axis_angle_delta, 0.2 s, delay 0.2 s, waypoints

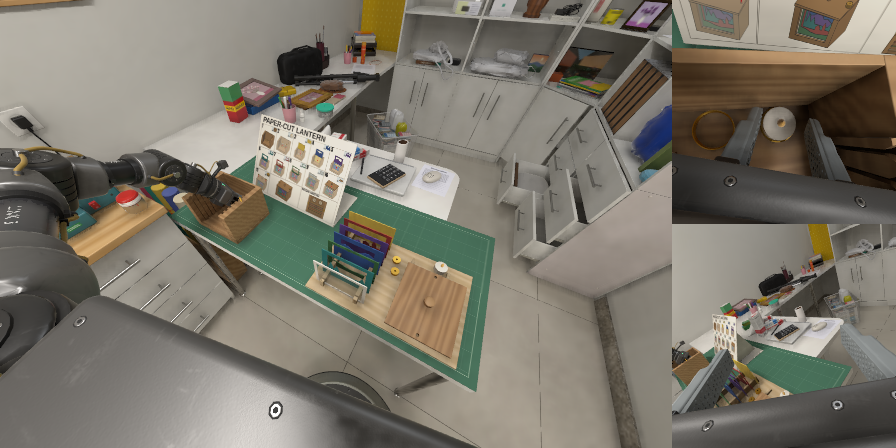R 414 -438 383, 83 56 -7, 54 -83 -15, 110. L 595 533 65, 48 -35 -80, -47 -88 10, 44. Base. Head 18 49. Camera 125 25 643, 62 20 -76, 31 -95 0

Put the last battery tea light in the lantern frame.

right position: -0.1 -0.1 0.0
left position: -1.2 0.3 10.3; rotation: 0.38 0.16 -0.91 0.4
base: 0.0 0.0 0.0
head: -0.1 0.0
